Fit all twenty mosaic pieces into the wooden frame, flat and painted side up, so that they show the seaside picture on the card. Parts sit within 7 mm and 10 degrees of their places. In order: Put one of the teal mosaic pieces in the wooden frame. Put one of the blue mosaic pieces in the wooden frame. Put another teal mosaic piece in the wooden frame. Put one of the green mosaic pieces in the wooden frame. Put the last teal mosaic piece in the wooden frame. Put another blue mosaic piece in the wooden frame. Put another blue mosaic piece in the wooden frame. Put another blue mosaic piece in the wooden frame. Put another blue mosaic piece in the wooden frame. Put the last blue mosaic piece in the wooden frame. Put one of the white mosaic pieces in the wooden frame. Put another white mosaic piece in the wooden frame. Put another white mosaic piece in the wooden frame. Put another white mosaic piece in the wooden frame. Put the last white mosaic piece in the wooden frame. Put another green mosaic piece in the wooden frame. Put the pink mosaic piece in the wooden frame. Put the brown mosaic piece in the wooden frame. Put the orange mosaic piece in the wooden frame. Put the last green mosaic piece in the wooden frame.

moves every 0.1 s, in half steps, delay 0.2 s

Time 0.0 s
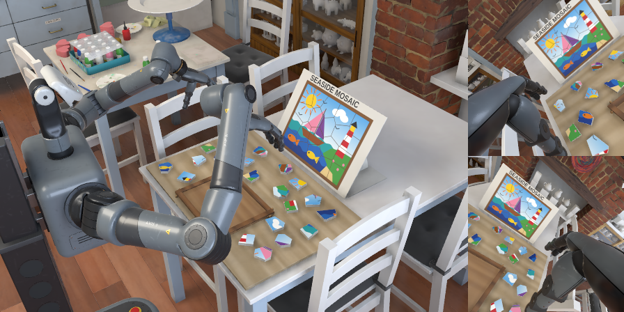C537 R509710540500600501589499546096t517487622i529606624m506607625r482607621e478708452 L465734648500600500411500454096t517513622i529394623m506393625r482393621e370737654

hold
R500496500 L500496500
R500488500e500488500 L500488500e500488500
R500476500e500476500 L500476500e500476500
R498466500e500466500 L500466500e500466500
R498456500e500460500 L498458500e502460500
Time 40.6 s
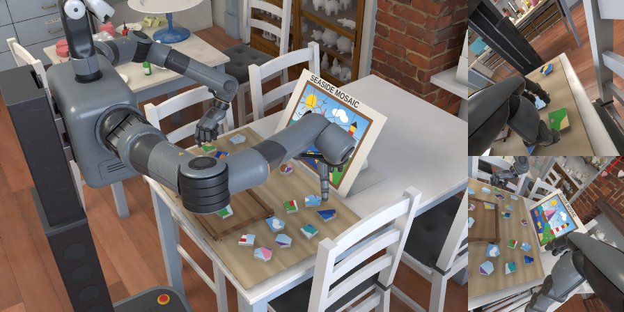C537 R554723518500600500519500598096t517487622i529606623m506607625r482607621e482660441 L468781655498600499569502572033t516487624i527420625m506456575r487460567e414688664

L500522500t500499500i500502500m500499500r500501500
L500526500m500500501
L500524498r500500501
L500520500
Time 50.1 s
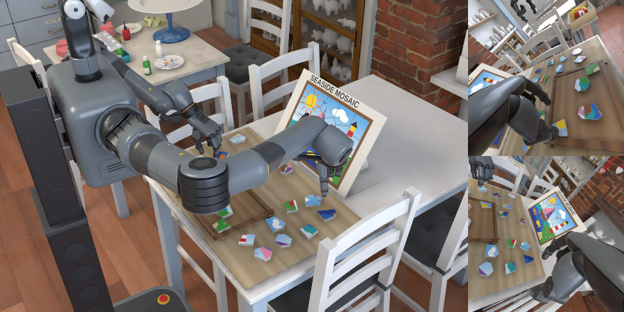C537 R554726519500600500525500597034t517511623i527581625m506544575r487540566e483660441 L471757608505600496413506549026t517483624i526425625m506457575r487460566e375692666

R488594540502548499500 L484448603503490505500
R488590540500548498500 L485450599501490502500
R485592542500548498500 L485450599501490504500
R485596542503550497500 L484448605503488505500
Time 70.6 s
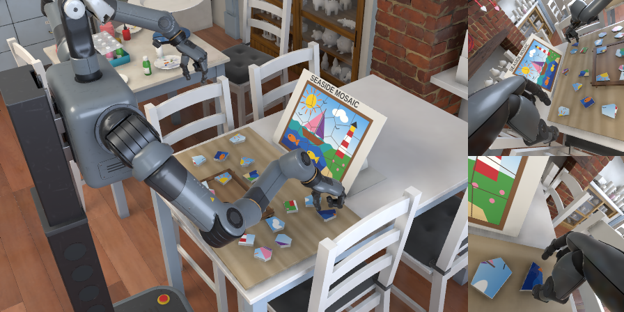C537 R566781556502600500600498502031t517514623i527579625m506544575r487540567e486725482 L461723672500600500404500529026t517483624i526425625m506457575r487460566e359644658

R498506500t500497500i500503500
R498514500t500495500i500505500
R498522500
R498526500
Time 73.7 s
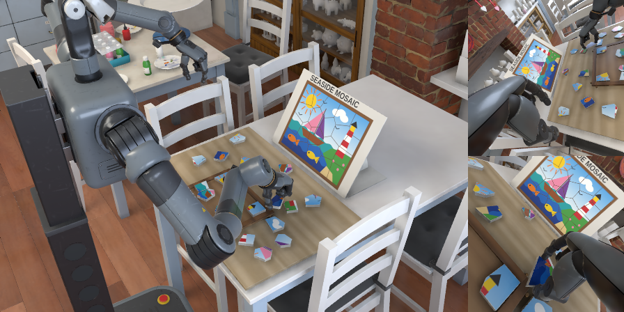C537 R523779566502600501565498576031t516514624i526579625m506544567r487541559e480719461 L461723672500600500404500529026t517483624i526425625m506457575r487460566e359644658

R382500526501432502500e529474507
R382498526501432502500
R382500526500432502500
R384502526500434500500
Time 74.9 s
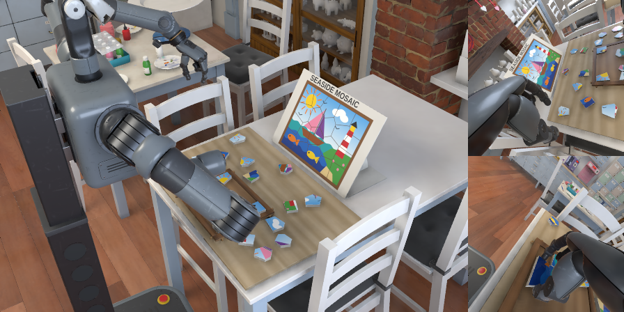C537 R462783579500600501454499589031t516514624i526579625m506544567r487541559e495712474 L461723672500600500404500529026t517483624i526425625m506457575r487460566e359644658

R501504502502502500500
R503510503
R502514500502500499500
R500516500
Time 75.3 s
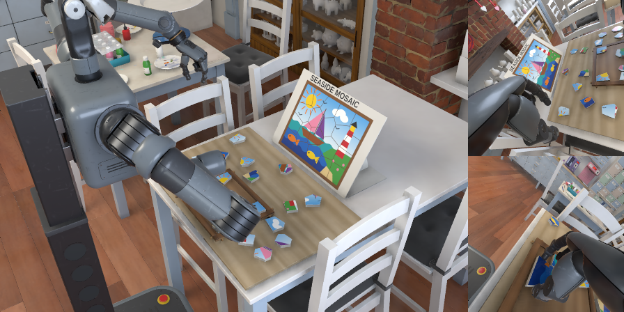C537 R462783579500600501454499589032t517513624i526579625m506545566r487542559e495712474 L461723672500600500404500529026t517483624i526425625m506457575r487460566e359644658

R500516500
R500514500
hold
hold
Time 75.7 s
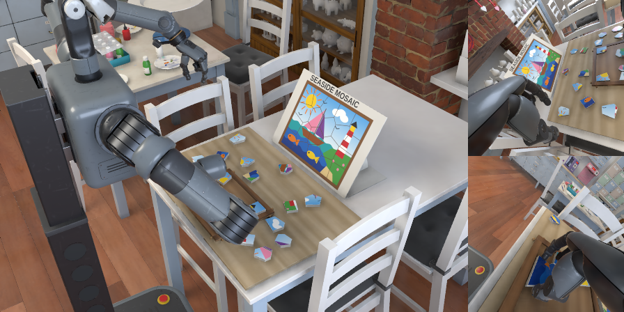C537 R462786579500600503454498589032t517513624i526579625m506545566r487542559e494714474 L461723672500600500404500529026t517483624i526425625m506457575r487460566e359644658

hold
Rt501503500i500497500
Rt500499500i500499500
Ri500501500
Rt500498500i500502500
Rt500498500i500502500
Rt500497500i500503500
Rt500495500i500504500m500499503r500499503
Rt500494500m500500505r500499505
Rm500499507r500499505
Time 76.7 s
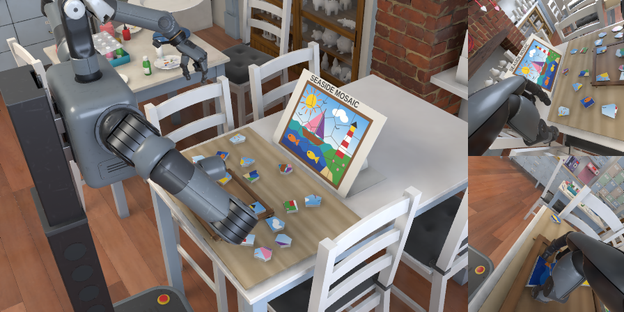C537 R462787579500600502454498589035t517511624i527581626m506545566r487542559e493714474 L461723672500600500404500529026t517483624i526425625m506457575r487460566e359644658

Rt500496499m500500506r500499504
Rr500499503
hold
Rt500501500m500500501
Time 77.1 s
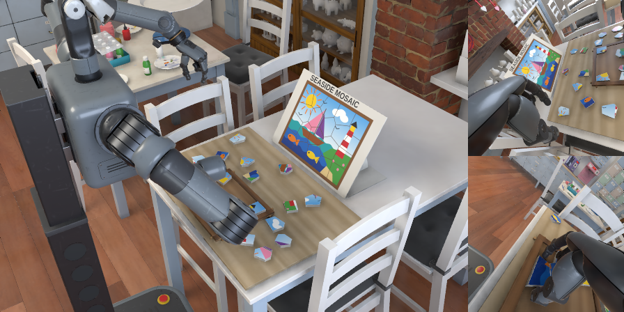C537 R462787579500600502454498589041t517506624i527584626m506544573r487541564e493714474 L461723672500600500404500529026t517483624i526425625m506457575r487460566e359644658

R500498500t500503500r500500501
R500492500
R500484500
R497478505500502500500
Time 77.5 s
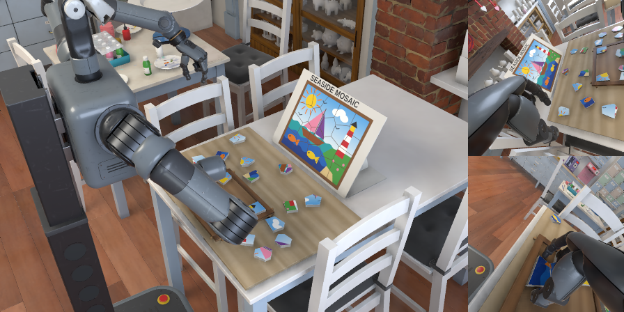C537 R462787579500600502454498589041t517506623i527584626m506544575r487540566e493714474 L461723672500600500404500529026t517483624i526425625m506457575r487460566e359644658

R489472518500506500500
R475470541500512500500
R459470566500518500500
R442478589500526500500
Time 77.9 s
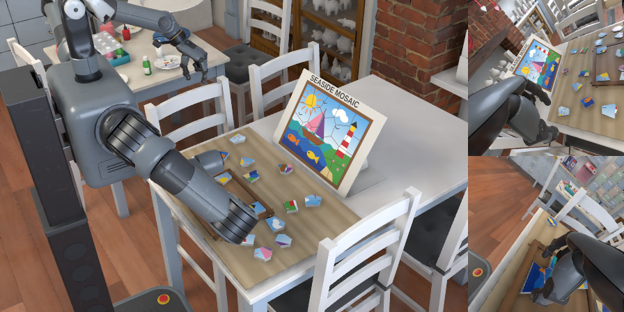C537 R461783581500600503456498590040t517508623i527584626m506544575r487540567e493714475 L461723672500600500404500529026t517483624i526425625m506457575r487460566e359644658

R432488605500530500500
R428498614500532500500e429570610
R425502617500534500500e421556616
R429506610500532500500
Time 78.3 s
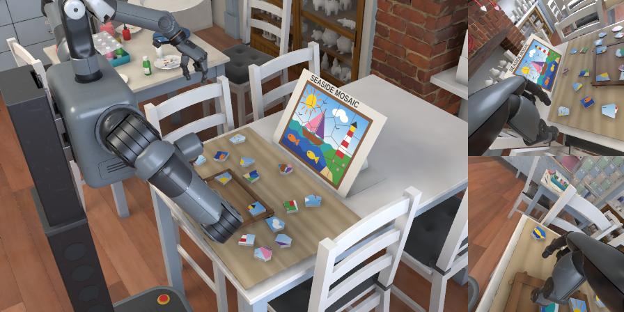C537 R448778602500600502475498597040t517508623i527584626m506544575r487540567e484728490 L461723672500600500404500529026t517483624i526425625m506457575r487460566e359644658

R436512597502530500500
R450514576502524499500
R467512549502514499500
R483508525502506499500
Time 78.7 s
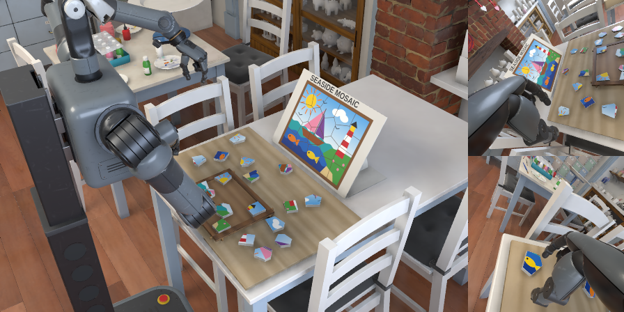C537 R433780624500600501498499600040t517508623i527585626m506544575r487540567e467738513 L461723672500600500404500529026t517483624i526425625m506457575r487460566e359644658

R494504509
R500502502500500500500
hold
hold
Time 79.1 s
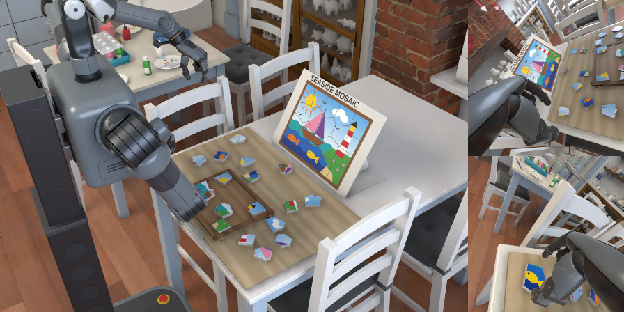C537 R430782629501600502503498600040t517508623i527585626m506544575r487540567e461738520 L461723672500600500404500529026t517483624i526425625m506457575r487460566e359644658

R500508498
R501516496
R501524496
R500526498500500502500
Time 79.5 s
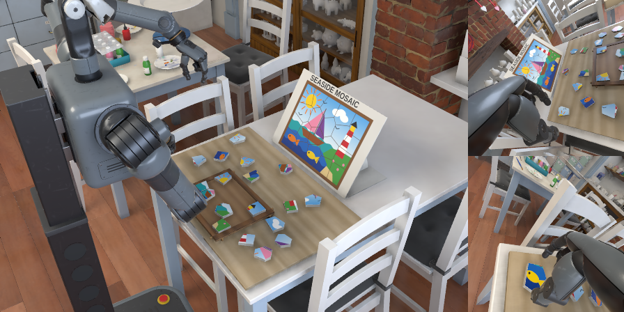C537 R430783629501600501503499600040t517508623i527585626m506544575r487540567e460738520 L461723672500600500404500529026t517483624i526425625m506457575r487460566e359644658

R500526500
R500522500
R500512500
hold
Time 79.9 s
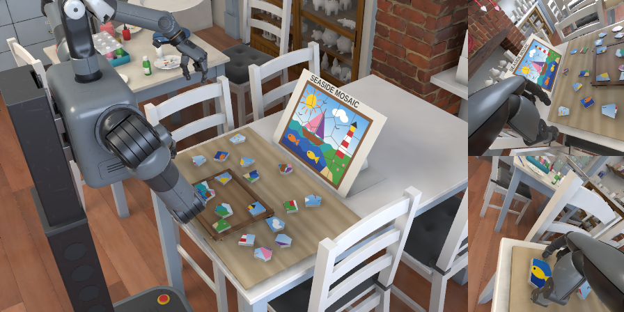C537 R431788629500600501503499600040t517508623i527585626m506544575r487540567e460739519 L461723672500600500404500529026t517483624i526425625m506457575r487460566e359644658

hold
Rt500502500i500499499
Rt501505500i500497499
Ri499496500
Rt500505500i499495500
Ri500495500
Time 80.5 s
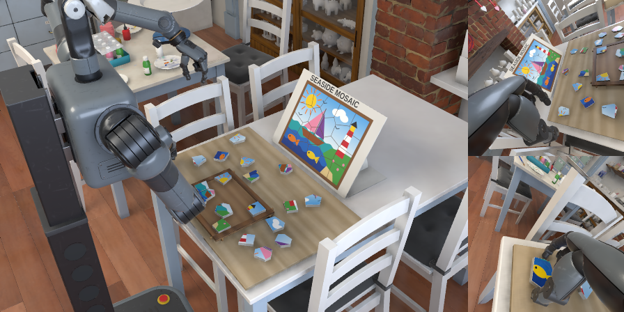C537 R431789629500600501503499600037t517510623i527582625m506544575r487540567e459739519 L461723672500600500404500529026t517483624i526425625m506457575r487460566e359644658

Rt500503501i500495500
Rt500500501i500499500
Rt500504500i500496500m500500499r500500499
R500500500t500505499i499495499m500500497r500500497
R500494500t500506499i499494499
R500484498t500506499i499493499m500500497r500500497
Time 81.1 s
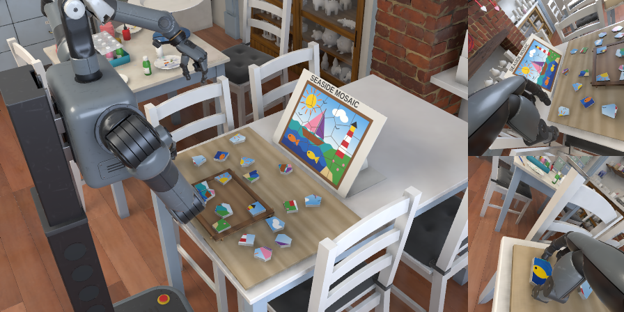C537 R431789629500600501503499600032t517512624i526578625m506544574r487540566e459739519 L461723672500600500404500529026t517483624i526425625m506457575r487460566e359644658

R507476487500506500500m500500497r500500497
R517472473500512500500t501506500m500500497r500500497
R534470449498524500500m500500497r500500497e510508453
R550472426498534500500
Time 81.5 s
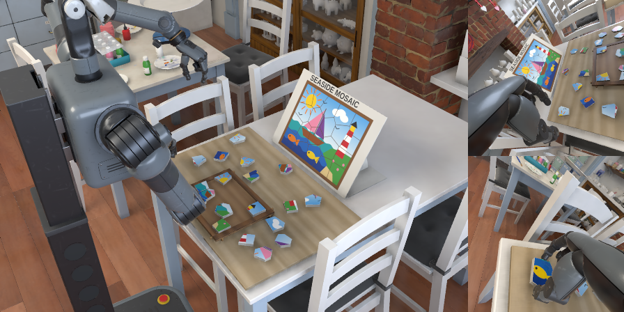C537 R432785627500600501506499600031t516513623i526577625m506544570r487540562e460739518 L461723672500600500404500529026t517483624i526425625m506457575r487460566e359644658

R562484409496542501500m500500497r500501498
R570496394494548500500
R573500391494550500500
R574502389496552501500e483498403
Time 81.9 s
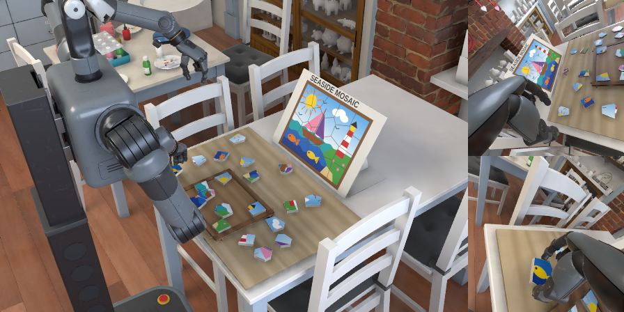C537 R441781613500600500528500596031t516513623i526577625m506544568r487540560e460741504 L461723672500600500404500529026t517483624i526425625m506457575r487460566e359644658

R574502389496552501500e484490407
R575502391494550500500
R566504401494544500500
R557506415496538501500
